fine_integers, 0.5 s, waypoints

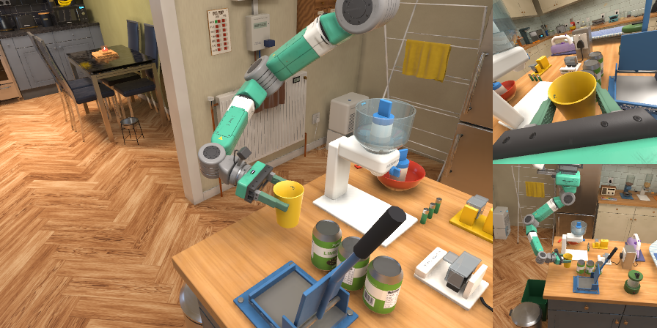R -44 297 147, -88 -40 -25, -41 91 0, 65. Base. Camera -513 766 640, 69 -51 -51, -62 -79 -5
-4402,29724,14697,3830,-17927,2964,6539,0,0,0

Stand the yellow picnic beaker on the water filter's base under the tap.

-8137,16105,10855,9544,-16267,7385,5580,-16,5,0
